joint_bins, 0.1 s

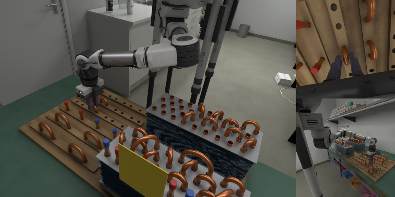R joints -39 95 102 112 90 77 17, 680 -122 50, 0 0 -100, -100 -1 0, 22. Torso joints 672. Base. Camera 1113 415 596, -69 -41 -59, -55 83 7

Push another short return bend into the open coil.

128 128 128 128 128 128 128 0 128 128 128 128
